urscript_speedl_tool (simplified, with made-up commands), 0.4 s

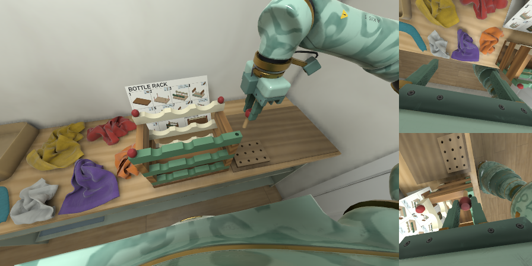R 145 266 277, 1 100 1, 20 1 -98, 24. L -529 176 241, 0 100 0, 98 0 20, 110. Base. Camera 646, 0 80 61, 100 0 0

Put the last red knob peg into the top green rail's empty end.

right: speedl(in_tool([-0.043, 0.019, 0.034, 0.00, 0.00, 0.00]), a=5)
right: rq_move(254)
left: speedl(in_tool([0.000, 0.000, 0.000, 0.00, 0.00, 0.00]), a=5)
left: rq_move(0)
set_base([0.000, 0.000, 0.000])
